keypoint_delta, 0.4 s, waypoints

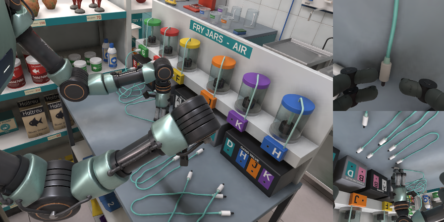R 70 446 505, -1 75 67, -100 0 -2, 126, tips 0 -75 146, 12 74 147, -12 74 147. L 35 642 807, 8 100 -4, 30 1 96, 23, tips 0 21 129, 12 -20 131, -12 -20 131. Base. Camera 1516, 4 59 81, 100 -7 0

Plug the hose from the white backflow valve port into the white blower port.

R500500500500500499500500499i500500500m500500500 L492518502501500491496500503t500500500i500499500m500499500 B500500500
